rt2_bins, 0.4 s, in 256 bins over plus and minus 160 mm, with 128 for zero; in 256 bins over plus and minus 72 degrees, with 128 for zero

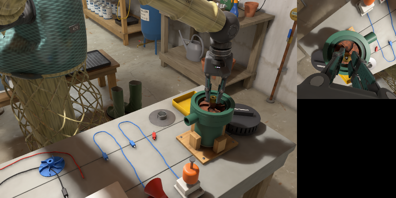R 830 -55 225, 1 0 -100, -98 -18 -1, 21. Camera 954 -755 688, -39 72 -57, 89 46 -3

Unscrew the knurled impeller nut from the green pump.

0 128 128 129 128 129 208 255
